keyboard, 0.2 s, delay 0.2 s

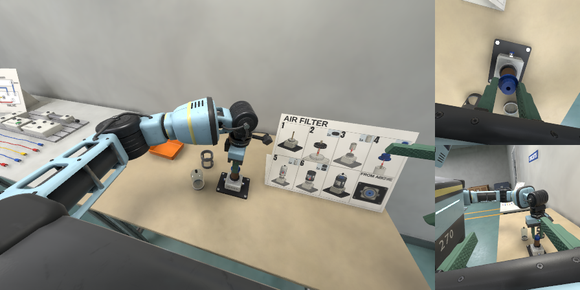R 297 182 126, -94 7 32, 31 -9 94, 110. L 69 419 348, 0 100 1, -29 1 -96, 31. Base. Head 15 42. Camera 1408, 0 67 74, 100 0 0

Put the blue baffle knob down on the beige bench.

L> e10
